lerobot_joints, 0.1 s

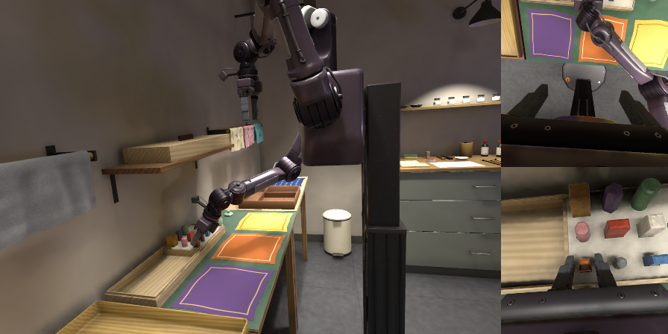R joints 30 10 -62 76 0 -65 -118, 568 24 61, 57 0 -82, 1 -100 0, 30. L joints 165 19 -111 117 -56 64 -165, 307 21 527, 0 0 -100, 0 -100 0, 110. Torso joints 802. Base. Camera 39 978 519, 28 -95 -17, -96 -27 -7
{"right_j1.pos": 30.0, "right_j2.pos": 9.7, "right_j3.pos": -62.1, "right_j4.pos": 75.9, "right_j5.pos": 0.2, "right_j6.pos": -64.7, "right_j7.pos": -118.0, "right_grip.pos": 27, "left_j1.pos": 165.0, "left_j2.pos": 19.2, "left_j3.pos": -111.4, "left_j4.pos": 117.4, "left_j5.pos": -56.0, "left_j6.pos": 64.4, "left_j7.pos": -164.9, "left_grip.pos": 100, "t1.pos": 801.9, "forward.pos": 0.0, "left.pos": 0.0, "turn_left.pos": 0.0}

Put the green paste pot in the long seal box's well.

{"right_j1.pos": 29.7, "right_j2.pos": 10.9, "right_j3.pos": -60.8, "right_j4.pos": 80.3, "right_j5.pos": -1.1, "right_j6.pos": -67.8, "right_j7.pos": -118.1, "right_grip.pos": 57, "left_j1.pos": 165.0, "left_j2.pos": 19.2, "left_j3.pos": -111.4, "left_j4.pos": 117.5, "left_j5.pos": -56.0, "left_j6.pos": 64.4, "left_j7.pos": -164.9, "left_grip.pos": 100, "t1.pos": 801.9, "forward.pos": 0.0, "left.pos": 0.0, "turn_left.pos": 0.0}
